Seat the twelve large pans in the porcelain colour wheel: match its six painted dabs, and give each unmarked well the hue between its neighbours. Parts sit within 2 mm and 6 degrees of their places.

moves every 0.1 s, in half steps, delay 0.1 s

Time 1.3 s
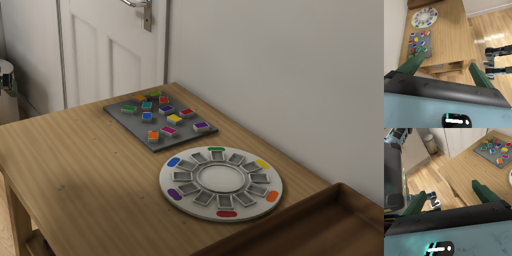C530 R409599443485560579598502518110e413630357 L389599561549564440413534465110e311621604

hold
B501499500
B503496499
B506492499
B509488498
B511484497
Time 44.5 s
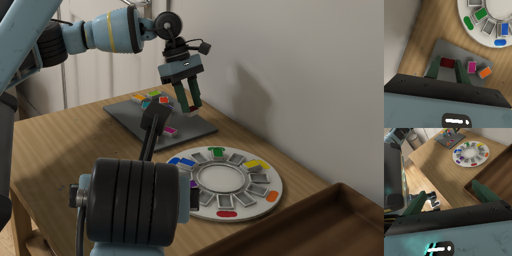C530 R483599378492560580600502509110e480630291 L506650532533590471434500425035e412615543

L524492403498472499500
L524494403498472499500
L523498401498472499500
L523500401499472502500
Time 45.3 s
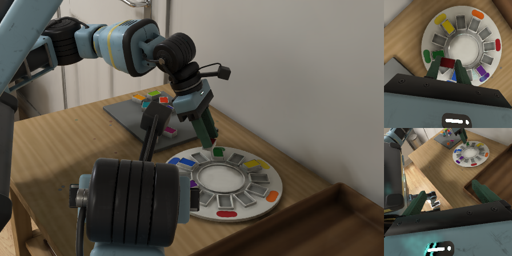C530 R483599378492560580600502509110e480630291 L516648489542590487471500404035e427609535

L522510404500472500500
L521514406500474500500
L521514415500476500500
L517518429500478500500
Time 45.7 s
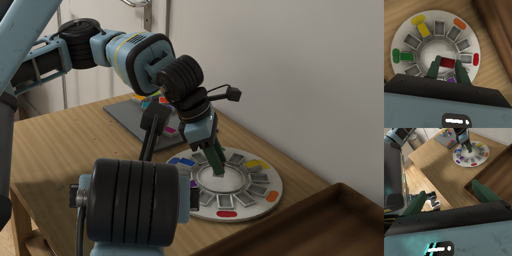C530 R483599378492560580600502509110e480630291 L521651467544590496491500400035e441606523

L512516446498484499500
L507514466498490499500e522498471
L503508484500494500500e509492484
Le502494495
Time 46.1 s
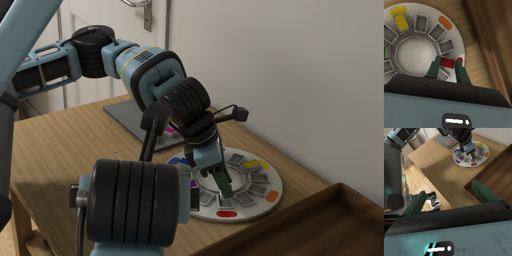C530 R483599378492560580600502509110e480630291 L524654455544590501504499400035e449606513

hold
hold
L499506502
L499512502
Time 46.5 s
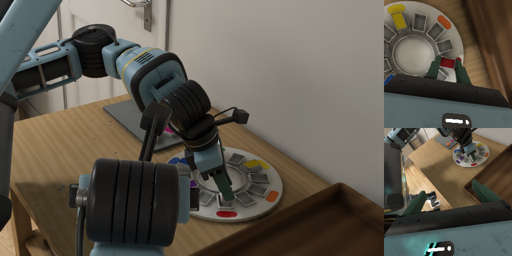C530 R483599378492560580600502509110e480630291 L524654455544590502505500400035e449605512

L499514502
L499514502
L500512500
L500510500
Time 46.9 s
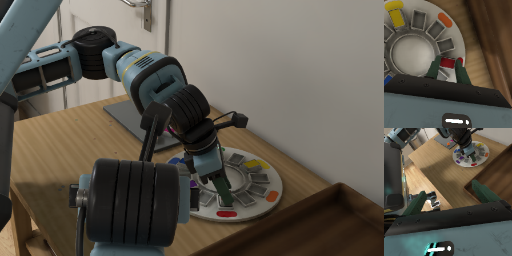C530 R483599378492560580600502509110e480630291 L524657455544590502505500400035e449606513

hold
hold
hold
L500502500500500500510
L500502500500500500509
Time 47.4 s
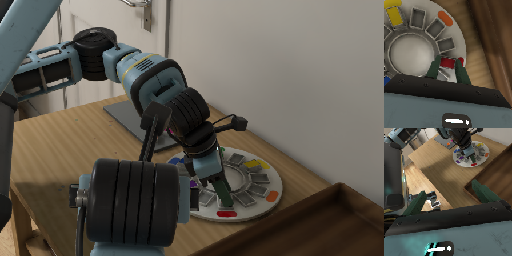C530 R483599378492560580600502509110e480630291 L524658455544590502505500400035e449607513

hold
hold
L500492500
L500478500
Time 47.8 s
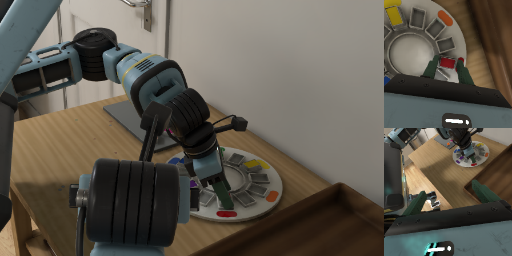C530 R483599378492560580600502509110e480630291 L524659455544590502505500400044e449607513

L494470508
L483468523
L469470543
L456474561
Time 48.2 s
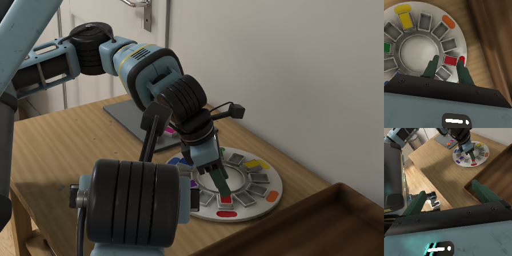C530 R484599378492560580600502509110e480630291 L521652458545589502505500400044e447605515

L449478573499500502503
L444482580
L443490582501500503500e427496559
L443494582
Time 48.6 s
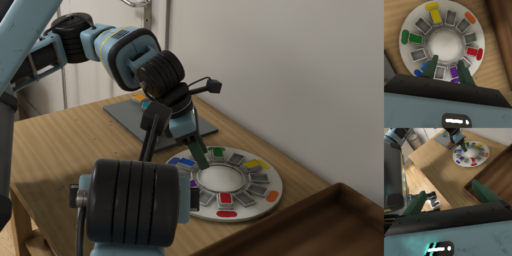C530 R483599378492560580600502509110e480630291 L509648475544590502505500400047e434604528

L442498583
L442502583
L442506583499500502504
L442510583
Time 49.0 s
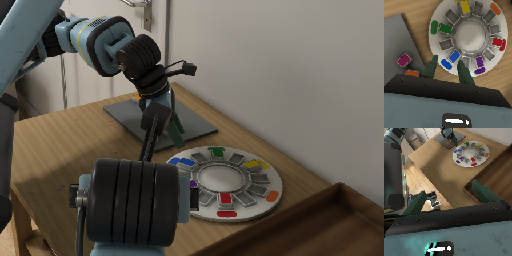C530 R483599378492560580600502509110e480630291 L495648496543590502505500400051e411607542

L445514578e415516527
L451516568
L462518553
L476518538
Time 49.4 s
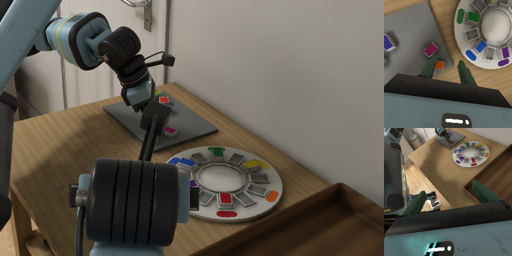C530 R483599378492560580600502509110e480630291 L485651510543590502505500400051e397610547

L488512521
L494506508
hold
hold
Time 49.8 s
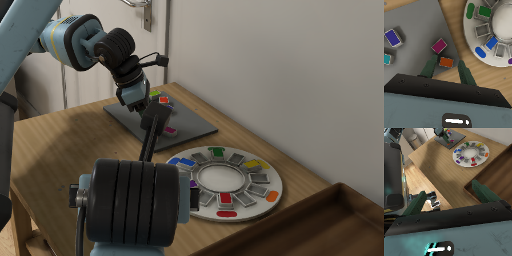C530 R483599378492560580600502509110e480630291 L483653514543590502505500400051e391613548

hold
L500510500
L500520500
L498526499
L500524500
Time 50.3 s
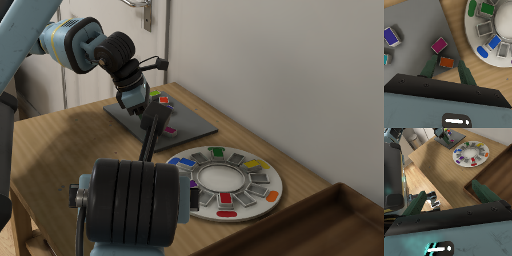C530 R483599378492560580600502509110e480630291 L483656513543590502505500400051e391613548

L500516500
L500508500
hold
hold
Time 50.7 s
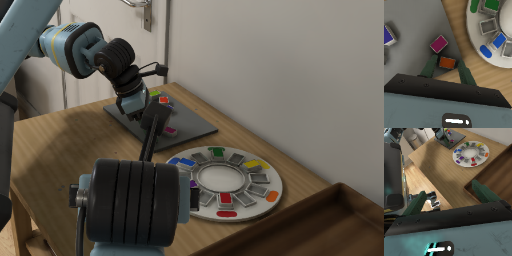C530 R483599378492560580600502509110e480630291 L482659513543590502505500400051e391615548

L500500500500500500480
hold
hold
hold
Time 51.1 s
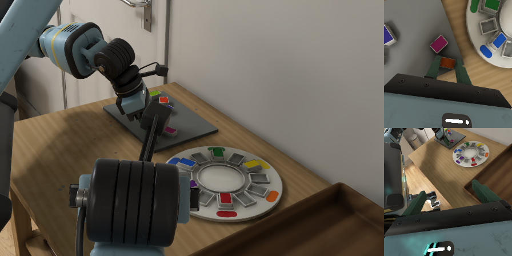C530 R483599378492560580600502509110e480630291 L482659513543590502505500400035e391615548

hold
L500500500500500500495
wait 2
L500486500
L503470499
L514466489500492500500
L531472477500482500500
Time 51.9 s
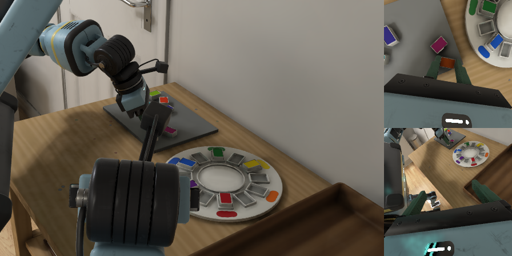C530 R483599378492560580600502509110e480630291 L483656513543590502505500400035e391614548

L547476464502474501500e575470481
L560478455500470500500
L568482448500468500500
L571488445500464500500
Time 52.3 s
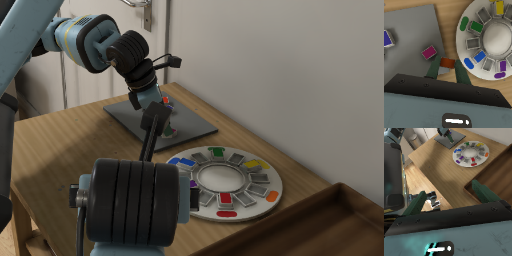C530 R483599378492560580600502509110e480630291 L492650506542590510523500403035e406608544

L572492443500464500500
L572496443500464500500
L572500443501464498500e594484429
L570502442501464498500e589484420
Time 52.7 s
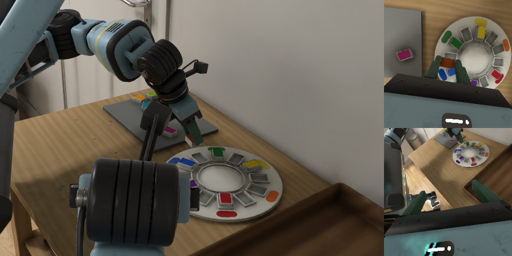C530 R483599378492560580600502509110e480630291 L508648494537591520548500412035e429604532

L570504442501464498500e584488413
L571506445501464498500
L571510445501464498500
L570514444500466500500
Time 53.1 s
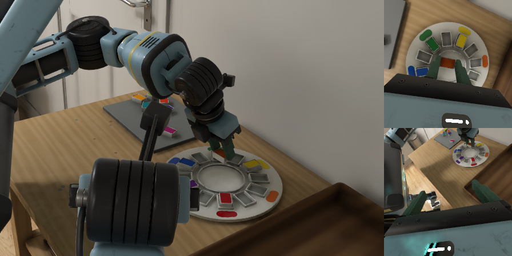C530 R483599378492560580600502509110e480630291 L524649481530590531571500429035e448602513

L563516449500470500500
L554518459499472497500
L537518471499480497500
L524514482501488498500
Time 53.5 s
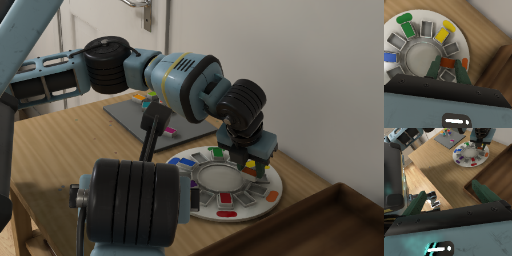C530 R484599378492560580600502509110e480630291 L538653470522590537586500449035e460605490

L512508492501494498500
L503504497500498500500
hold
hold
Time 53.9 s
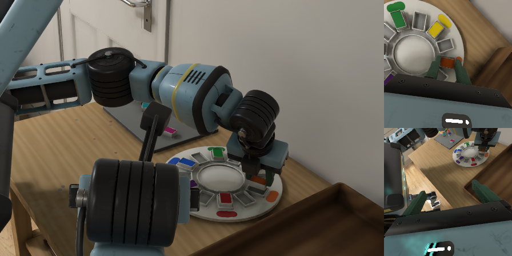C530 R483599378492560580600502509110e480630291 L541655467520590538589500455035e462607483

L499506502
L499514502
L500516500
L500514500
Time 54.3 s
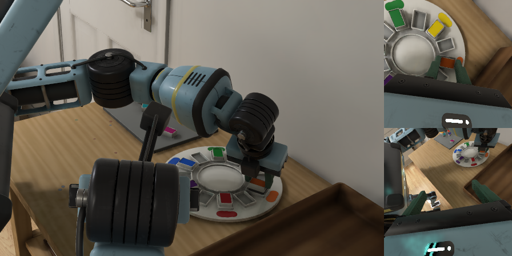C530 R483599378492560580600502509110e480630291 L541657467520590538589500454035e463608484

L500512500
L500510500
hold
hold
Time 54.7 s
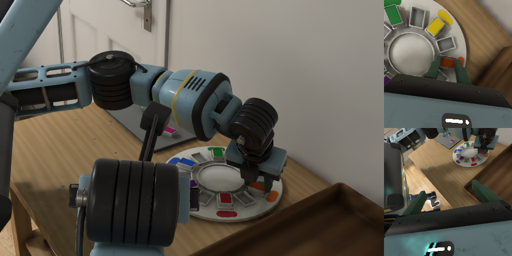C530 R483599378492560580600502509110e480630291 L541659467520590538589500454035e463609484

L500502500500500500510
L500502500500500500509
hold
hold
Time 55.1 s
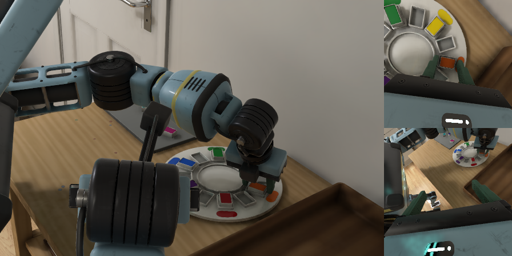C530 R483599378492560580600502509110e480630291 L541659467520590538589500454044e463609484

L500492500
L500480500
L493472510500502500500
L483470527500504500500
L470474550497506501500
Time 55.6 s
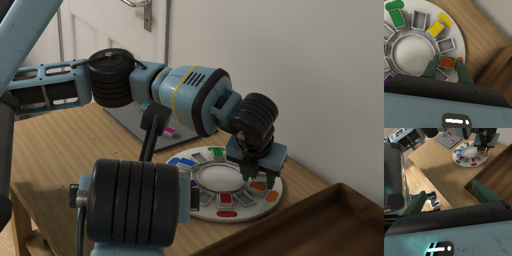C530 R484599378492560580600502509110e480630291 L540656468520590538589500454044e462607485

L458478567497508501500
L451478579500508500497
L446482585500508500500
L443488586499510502500
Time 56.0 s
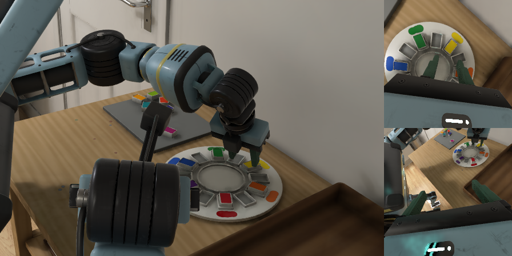C530 R483599378492560580600502509110e480630291 L532650482522590537586499449041e455603503

L444492589499510502500
L444494589499510502500e432492577
L444496589499510502500
L444498589499510502496
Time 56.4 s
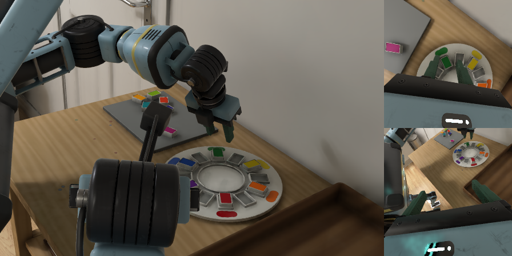C530 R483599378492560580600502509110e480630291 L520648501525591534582499442041e440602523

L444500589499508502500
L444502589500508500497
L444504589500510500500
L444506589499510502500
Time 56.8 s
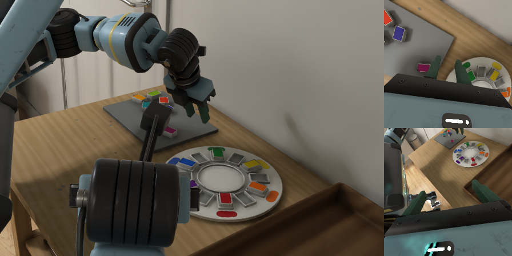C530 R483599378492560580600502509110e480630291 L507648521527591532577499437035e423605536

L445510587499510502500e418510535
L447514581502510501500e426510528
L453514573502508501500
L463516558500506500497
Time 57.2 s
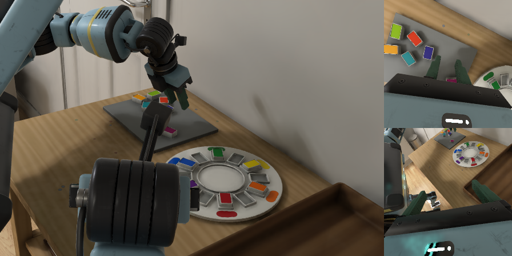C530 R483599378492560580600502509110e480630291 L495650540529591530572500431035e405608545

L475514539500504500500
L486510522
L494506508
L499502502
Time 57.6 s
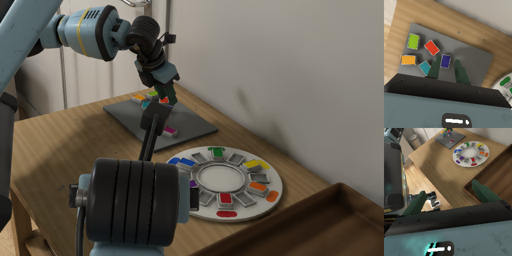C530 R483599378492560580600502509110e480630291 L489653550530591529570500428032e397611547

hold
hold
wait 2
L500510500
L500522500
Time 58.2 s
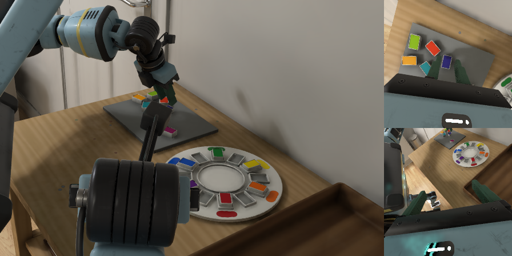C530 R483599378492560580600502509110e480630291 L489654550530591529570500428032e397611547

L500526500
L502522501
L500516500
L500510500
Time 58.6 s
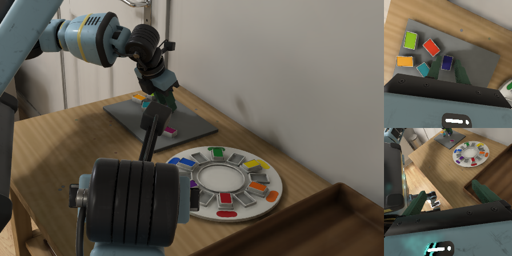C530 R483599378492560580600502509110e480630291 L489658550529591529570500428032e397612547

hold
hold
L500498500500500500487
hold
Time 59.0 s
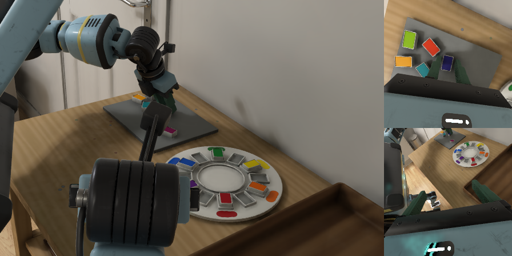C530 R483599378492560580600502509110e480630291 L489659550529591529570500428032e397613547

L500500500
hold
hold
L500500500500500500495
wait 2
L500486500
L500472496500502500500
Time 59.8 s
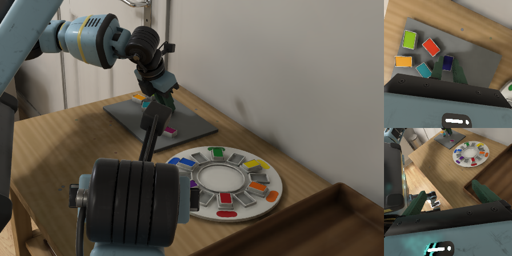C530 R483599378492560580600502509110e480630291 L489659550529591529570500428023e397613547

L504466477500508500500
L508470458500514500500
L513472433500520500500
L516476413500524500500e523484493
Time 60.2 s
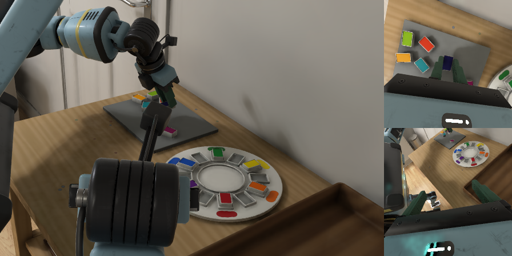C530 R483599378492560580600502509110e480630291 L490652543532591527564500423023e398611547

L519484401500526500500e528480491
L519490396500528500500
L518494394499528502500
L519498392499528502500
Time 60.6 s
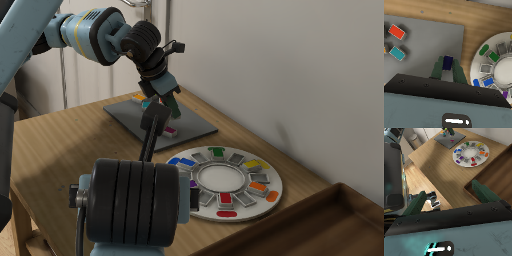C530 R483599378492560580600502509110e480630291 L494648521537591520547501412023e404608545

L520504393498528499500e549488480
L520506395498528499500e549490479
L518508394500530500500e554490474
L517514396500528500500
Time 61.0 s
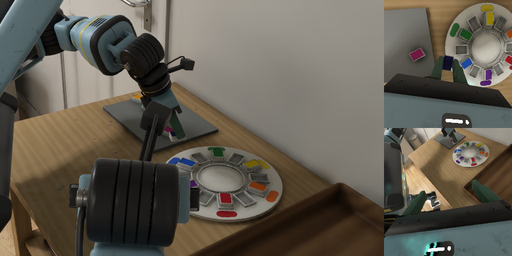C530 R483599378492560580600502509110e480630291 L498650495540591510524500403023e418605539

L516516406500526500500
L514520421500522500500
L511520443498516499500
L505516465498510499500
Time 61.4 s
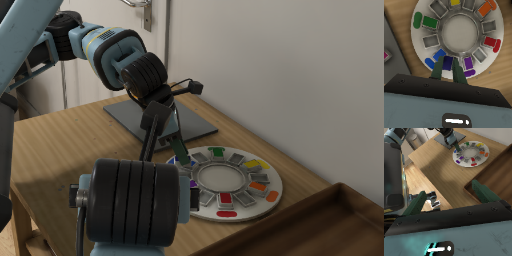C530 R483599378492560580600502509110e480630291 L501653478541591504509501400023e427605534

L501510483500506500500
hold
hold
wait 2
L499504502
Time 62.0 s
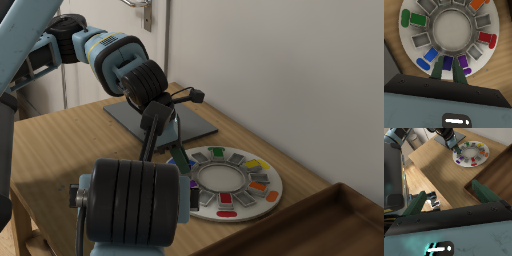C530 R483599378492560580600502509110e480630291 L502655475541591502505500400023e429606533

L499510502
L499514502
L499514502e498500504
L500512500
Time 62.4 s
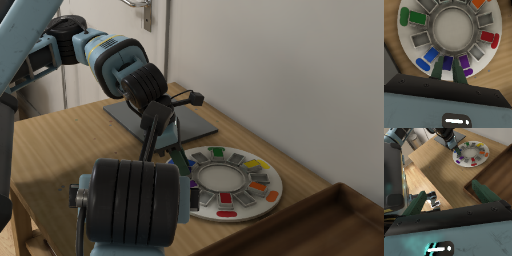C530 R483599378492560580600502509110e480630291 L502657475541591503505500400023e429607533

L500508500
L498506499
hold
L500500500
